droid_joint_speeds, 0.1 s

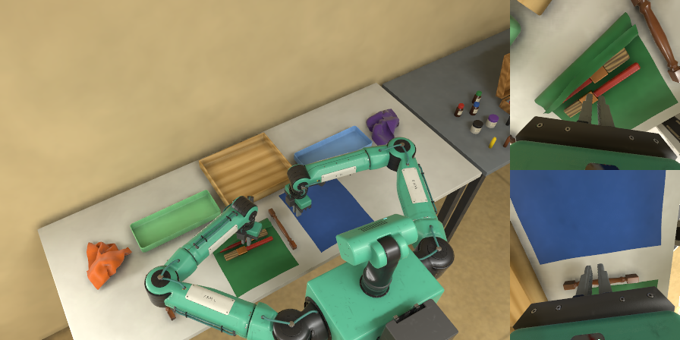R joints 96 26 -96 105 -86 87 -15, 536 -56 71, -1 -1 -100, -100 -5 1, 11. L joints 90 44 -91 114 89 -89 21, 521 172 52, 1 0 -100, -76 -65 -1, 11. Torso joints 561. Base. Camera -326 536 1566, 58 -28 -77, -46 -89 -2

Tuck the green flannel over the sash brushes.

[-0.03, -0.31, -0.01, -0.25, -0.04, 0.01, 0.06, 0.93, -0.01, 0.09, 0.02, -0.06, 0.01, -0.01, -0.79, 0.91, 0.000, 0.000, 0.000, 0.00]
